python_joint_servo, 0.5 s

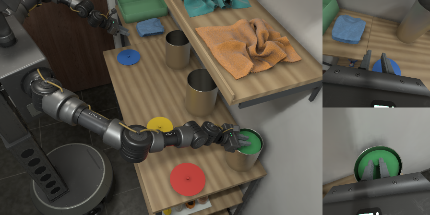R joints 74 70 -94 63 -13 -18 -75, 664 -760 164, 77 -42 -48, -48 -88 -1, 18. L joints 86 43 -109 100 -20 -32 -72, 688 221 134, 74 -28 -61, -35 -94 0, 29. Torso joints 758. Camera -5 -1069 1207, 37 50 -78, 80 -60 -1
right.servo_j([1.300, 1.219, -1.635, 1.100, -0.226, -0.307, -1.313])
right.gripper.move(0.018)
left.servo_j([1.506, 0.758, -1.895, 1.746, -0.350, -0.551, -1.262])
left.gripper.move(0.029)
torso.move(0.758)

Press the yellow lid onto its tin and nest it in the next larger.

right.servo_j([1.365, 1.345, -1.598, 1.370, -0.307, -0.390, -1.339])
right.gripper.move(0.028)
left.servo_j([1.507, 0.758, -1.895, 1.748, -0.351, -0.552, -1.261])
